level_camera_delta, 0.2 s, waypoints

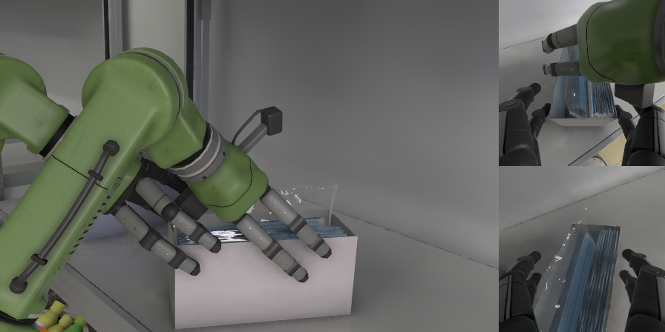R 41 238 613, 55 67 51, 50 23 -84, 122, tips 18 -69 146, 18 69 146, -18 69 147, -18 -75 144. L -58 236 594, 77 62 18, 20 3 -98, 124, tips 18 70 146, 18 -70 146, -18 -56 149, -18 58 149. Camera 335, 1 26 97, 100 -4 0

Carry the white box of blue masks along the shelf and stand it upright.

R500485500501500499499t500501500i500500500m500500500r500504502 L492487498500500499494t500497500i500504500m500492498r500506498
